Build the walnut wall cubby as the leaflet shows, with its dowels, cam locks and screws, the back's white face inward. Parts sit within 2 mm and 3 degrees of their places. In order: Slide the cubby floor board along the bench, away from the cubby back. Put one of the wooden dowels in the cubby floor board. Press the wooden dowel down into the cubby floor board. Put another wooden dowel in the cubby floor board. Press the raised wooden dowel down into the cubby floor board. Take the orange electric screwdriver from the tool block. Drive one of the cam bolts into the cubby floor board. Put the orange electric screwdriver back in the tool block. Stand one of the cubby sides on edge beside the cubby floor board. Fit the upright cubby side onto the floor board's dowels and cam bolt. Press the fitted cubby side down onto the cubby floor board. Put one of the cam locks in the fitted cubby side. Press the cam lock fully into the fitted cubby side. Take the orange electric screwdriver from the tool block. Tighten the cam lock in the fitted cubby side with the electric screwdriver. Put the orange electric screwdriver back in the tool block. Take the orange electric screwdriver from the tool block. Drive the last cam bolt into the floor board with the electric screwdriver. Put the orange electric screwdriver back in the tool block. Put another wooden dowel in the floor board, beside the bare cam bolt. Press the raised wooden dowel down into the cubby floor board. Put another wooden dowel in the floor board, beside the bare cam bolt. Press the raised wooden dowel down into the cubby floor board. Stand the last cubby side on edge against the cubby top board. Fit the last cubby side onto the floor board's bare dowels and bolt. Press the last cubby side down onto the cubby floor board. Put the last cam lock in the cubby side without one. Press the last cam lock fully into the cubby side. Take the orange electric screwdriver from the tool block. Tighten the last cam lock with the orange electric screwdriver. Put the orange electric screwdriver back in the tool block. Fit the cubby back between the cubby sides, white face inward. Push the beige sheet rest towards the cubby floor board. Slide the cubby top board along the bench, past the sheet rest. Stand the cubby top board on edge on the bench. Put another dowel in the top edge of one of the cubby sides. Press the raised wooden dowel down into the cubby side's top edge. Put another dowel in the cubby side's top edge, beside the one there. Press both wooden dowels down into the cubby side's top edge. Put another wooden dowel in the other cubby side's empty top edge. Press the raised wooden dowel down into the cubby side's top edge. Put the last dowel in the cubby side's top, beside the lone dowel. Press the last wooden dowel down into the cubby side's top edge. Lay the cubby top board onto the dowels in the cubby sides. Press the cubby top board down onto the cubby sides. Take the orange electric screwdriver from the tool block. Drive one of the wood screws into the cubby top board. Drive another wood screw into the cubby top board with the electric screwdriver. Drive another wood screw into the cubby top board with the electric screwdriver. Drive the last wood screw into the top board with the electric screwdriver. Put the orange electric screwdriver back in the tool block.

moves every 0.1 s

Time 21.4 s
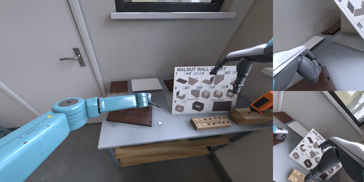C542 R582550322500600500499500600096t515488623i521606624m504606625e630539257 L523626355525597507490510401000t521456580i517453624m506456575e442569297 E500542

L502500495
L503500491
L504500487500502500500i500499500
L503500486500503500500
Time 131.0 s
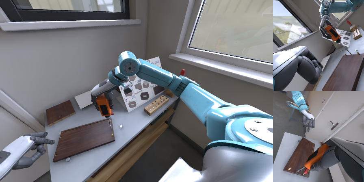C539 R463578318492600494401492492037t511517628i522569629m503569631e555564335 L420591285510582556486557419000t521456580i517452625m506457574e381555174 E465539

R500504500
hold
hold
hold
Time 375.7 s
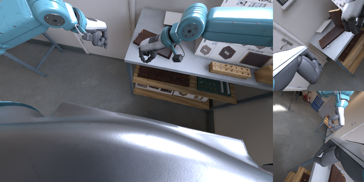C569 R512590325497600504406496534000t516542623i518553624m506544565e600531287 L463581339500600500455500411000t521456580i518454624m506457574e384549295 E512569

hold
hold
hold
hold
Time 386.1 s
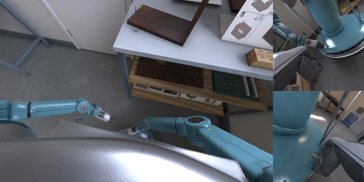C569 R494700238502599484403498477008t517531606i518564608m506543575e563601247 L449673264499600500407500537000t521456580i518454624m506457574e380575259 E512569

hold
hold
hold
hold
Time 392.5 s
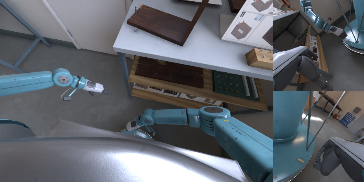C569 R494679246502599484402498480000t518538606i519550607m507544568e576593256 L445637298500600500400500494070t515512623i515398625m506457574e371553264 E512569

L503487503499501500500t500486501i500510500
L505475507499502500500t500485499i500510500
L508462510498503500500t500488494i500507498
L510453512498504500500t500489488i500508490
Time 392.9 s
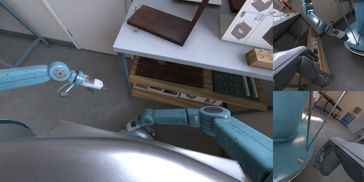C569 R494679246502599484402498480000t518538606i519550607m507544568e576593256 L447627301499600498400499497047t516495622i516410625m506457574e371550265 E512569

L512449513498505500500t500489484i500512482
L512448514498505500500t501490488i501510484
L512447514497505500500t501488493i501509491
L512447514497505500500t501491498i501510498
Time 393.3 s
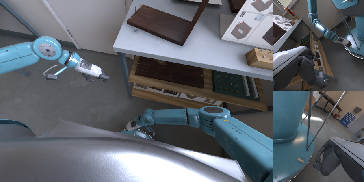C569 R494679246502599484402499480000t518538606i519550607m507544568e576593256 L452605306499600495400499504025t517481607i516424608m506457574e372549270 E512569

L512447514497505501500t500496499i500505500
L512448514498504501500i501505500
L512448515498504500500i500503500e519501530
L514449516497505500500e524499535
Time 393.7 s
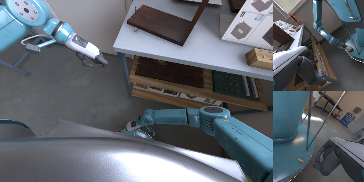C569 R494679246502599484402499480000t518538606i519550607m507544568e576593256 L456585311498600493400499509018t517477606i517431607m506457574e379551281 E512569

L517451520497506500500t501497500
L522456524497506500500
L528464530498505501500t501496499i501505498m500500499
L533473534498505501500t500500501i500501500m500499500
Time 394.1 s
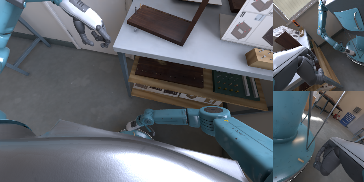C569 R494679246502599484402499480000t518538606i519550607m507544568e576593256 L466564322497599488402499519013t517474606i517434607m506457574e394549298 E512569

L536483538498505500500t500498500i501503500
L537491540498505500500t500499500i500498501
L538497541498505500500t500499500
L538499541499505501500
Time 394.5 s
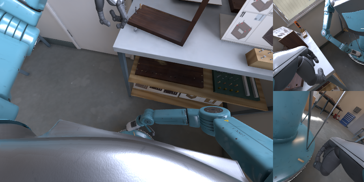C569 R494679246502599484402499480000t518538606i519550607m507544568e576593256 L481558338496599484404500526012t517472606i518434607m506456574e417544311 E512569

L537501539499504501500m500501500
L534502536499504500500
L528508530500503500500
L521514524501502500500
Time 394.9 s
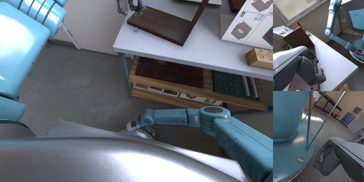C569 R494679246502599484402498480000t518538606i519550607m507544568e576593256 L495559352494598481405500532012t517472606i518434607m506457574e442534316 E512569

L512519515501501500500
L505519508
L501513503
hold
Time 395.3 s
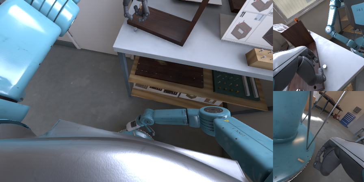C569 R494679246502599484402499480000t518538606i519550607m507544568e576593256 L499566356494598481406500534012t517472606i518434607m506457574e450533315 E512569

hold
L499501501
hold
hold
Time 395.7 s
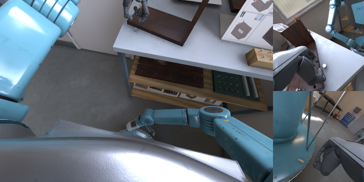C569 R494679246502599484402498480000t518538606i519550607m507544568e576593256 L499566357494598482406500533012t517472606i518434607m506457574e449533315 E512569

hold
hold
hold
hold
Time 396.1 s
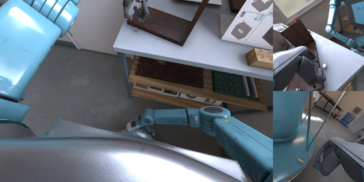C569 R494679246502599484402498480000t518538606i519550607m507544568e576593256 L499566357494598482406500533012t517472606i518434607m506457574e449533315 E512569

hold
hold
hold
L500500499
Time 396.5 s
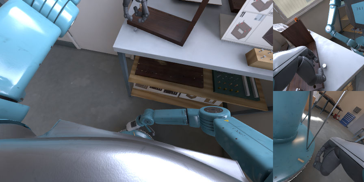C569 R494679246502599484402498480000t518538606i519550607m507544568e576593256 L499566357494598482406500533012t517472606i518434607m506457574e449533315 E512569

hold
hold
hold
L501504495
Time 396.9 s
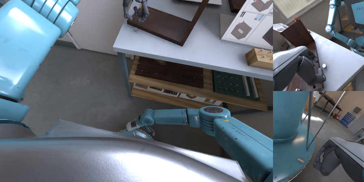C569 R494679246502599484402498480000t518538606i519550607m507544568e576593256 L499566356494598482406500533012t517472606i518434607m506457574e449534316 E512569

L502509491
L501512491
L501512494
L500511497
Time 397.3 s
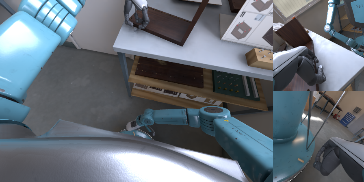C569 R494679246502599484402498480000t518538606i519550607m507544568e576593256 L499571353494598482406500533012t517472606i518434607m506457574e444540316 E512569

L500510499
hold
L500502500
hold
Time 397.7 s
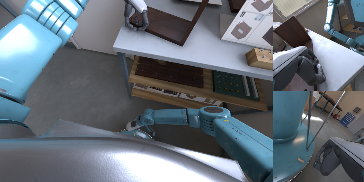C569 R494679246502599484402498480000t518538606i519550607m507544568e576593256 L499573353494598482406500533012t517472606i518434607m506457574e444541315 E512569

hold
Lt500495500i500505500
hold
Li500505500
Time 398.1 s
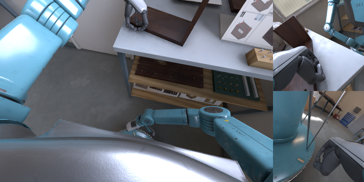C569 R494679246502599484402498480000t518538606i519550607m507544568e576593256 L499573353494598482406500533006t517468606i518438608m506457574e444541315 E512569

Li500505500
Lt500499500i500505500
Lt500498500i500505500
Lt500501499i500501499
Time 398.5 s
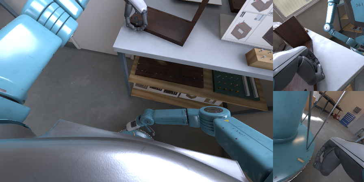C569 R494679246502599484402498480000t518538606i519550607m507544568e576593256 L499573353494598482406500533003t517467607i518442608m506457574e444541315 E512569

Lt501498498i501502498m500500498
Lt501496497i501504497m500500497
Lt501495498i501505498m500500497
Lt500494498i501506498m500500497
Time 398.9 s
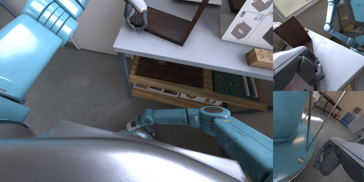C569 R494679246502599484402498480000t518538606i519550607m507544568e576593256 L499573353494598482406500533002t518467606i519442608m507457571e444541315 E512569

Li501507497m500500497
Lm500500497
Lm500500497
hold
